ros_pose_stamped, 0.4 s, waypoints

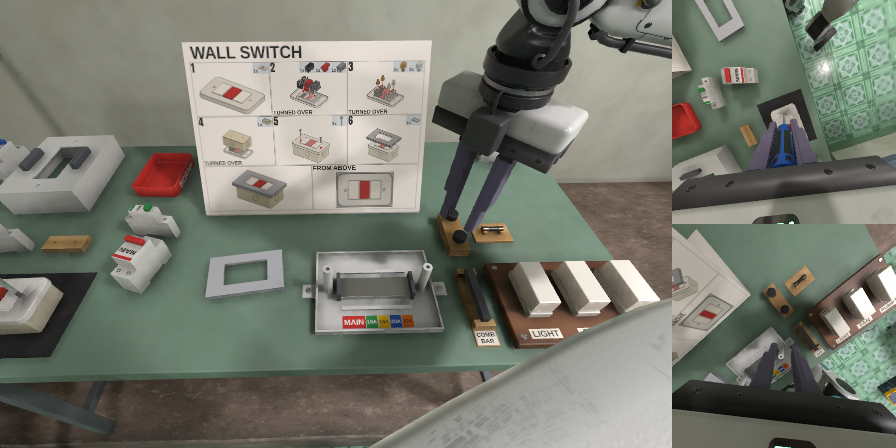R 340 -311 147, 0 0 -100, -95 -33 0, 26. L 532 276 152, 0 -1 -100, -82 58 0, 25. Base. Head -25 48. Camera 141 -33 456, 61 -28 -74, -42 -91 0
right_pose: {position: {x: 0.3397, y: -0.3113, z: 0.1466}, orientation: {x: -0.814, y: 0.581, z: 0.001, w: 0.001}}
right_gripper: {position: 0.0264}
left_pose: {position: {x: 0.5318, y: 0.2764, z: 0.1516}, orientation: {x: 0.459, y: -0.889, z: 0.001, w: 0.003}}
left_gripper: {position: 0.0247}
base: {forward: 0.0000, left: 0.0000, turn_left: 0.000}
head: {pan: -0.433, tilt: 0.838}

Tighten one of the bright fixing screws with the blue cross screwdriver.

right_pose: {position: {x: 0.3401, y: -0.3106, z: 0.1475}, orientation: {x: -0.814, y: 0.581, z: 0.001, w: 0.001}}
left_pose: {position: {x: 0.5328, y: 0.2778, z: 0.1477}, orientation: {x: 0.029, y: -1.000, z: 0.001, w: 0.001}}
left_gripper: {position: 0.0000}
base: {forward: -0.0004, left: -0.0001, turn_left: 0.000}
head: {pan: -0.432, tilt: 0.839}
